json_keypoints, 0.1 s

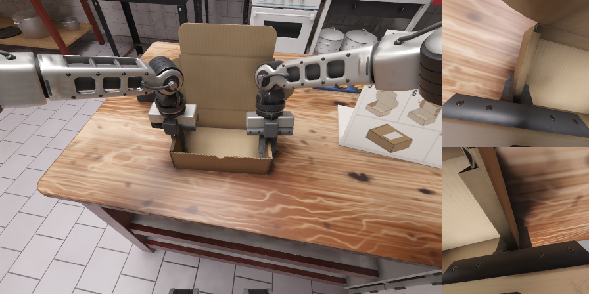R 440 -123 21, -40 -4 -92, -6 -100 7, 13. L 489 115 25, 0 0 -100, -9 -100 0, 9. Base. Head 0 52. Camera 112 0 473, 62 0 -78, 0 -100 0
{"right": {"points": [488.0, -118.4, 130.7, 440.9, -106.5, 19.7, 439.0, -139.7, 22.0]}, "left": {"points": [489.2, 114.8, 145.3, 487.7, 100.6, 25.3, 490.2, 129.5, 25.3]}, "base": [0.0, 0.0, 0.000], "head": [0.000, 0.901]}

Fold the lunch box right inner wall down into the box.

{"right": {"points": [491.4, -117.9, 110.8, 434.7, -110.8, 4.3, 433.4, -139.3, 7.0]}, "left": {"points": [490.8, 113.9, 145.3, 489.5, 103.7, 25.3, 491.4, 124.1, 25.3]}, "head": [-0.001, 0.899]}
